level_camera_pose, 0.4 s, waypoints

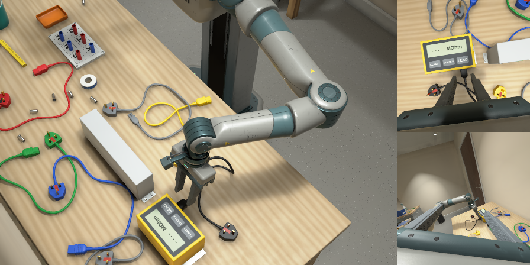R -188 866 1085, 48 16 -86, -82 44 -37, 128. L -20 1256 622, -14 98 -12, -63 1 77, 43. Camera 2156, 1 83 55, 100 -1 0
R453717521548516414418544463128 L495814405486598488437501577043

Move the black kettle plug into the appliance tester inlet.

L497803407462587469437500577043
